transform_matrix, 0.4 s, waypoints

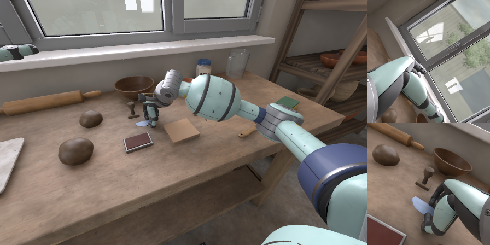R 601 -97 -3, -2 21 -98, 100 10 0, 10, tips 18 28 107, 18 63 108, 6 43 71, -10 40 63. L 505 137 303, 79 -61 10, -61 -79 -4, 72, tips 15 12 123, 15 -106 124, 6 -43 74, -10 -41 66. Camera 125 -34 363, 72 -32 -62, -40 -92 1
right matrix: -0.098 0.995 -0.018 0.601 0.973 0.099 0.207 -0.097 0.208 0.003 -0.978 -0.003; gripper: 0.010; thumb: 0.018 0.028 0.107; index: 0.018 0.063 0.108; middle: 0.006 0.043 0.071; ring: -0.010 0.040 0.063
left matrix: -0.097 -0.611 0.786 0.505 0.030 -0.791 -0.611 0.137 0.995 -0.036 0.095 0.303; gripper: 0.072; thumb: 0.015 0.012 0.123; index: 0.015 -0.106 0.124; middle: 0.006 -0.043 0.074; ring: -0.010 -0.041 0.066

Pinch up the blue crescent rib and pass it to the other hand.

right matrix: -0.097 0.995 -0.017 0.602 0.973 0.099 0.207 -0.097 0.208 0.004 -0.978 0.015; gripper: 0.006; thumb: 0.017 0.030 0.105; index: 0.019 0.058 0.106; middle: 0.006 0.044 0.067; ring: -0.010 0.041 0.059
left matrix: -0.098 -0.611 0.786 0.505 0.030 -0.791 -0.611 0.137 0.995 -0.036 0.095 0.303; index: 0.016 -0.106 0.124
